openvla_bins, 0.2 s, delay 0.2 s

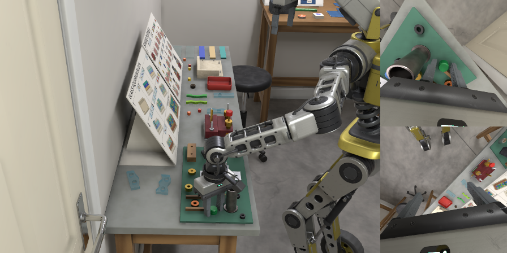R 343 -371 1617, -1 85 52, -62 40 -67, 110. L 67 241 1267, -1 85 53, -84 28 -47, 34. Camera 889, 1 -85 -52

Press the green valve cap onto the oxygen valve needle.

128 128 128 128 128 128 255 128 128 128 128 128 128 0
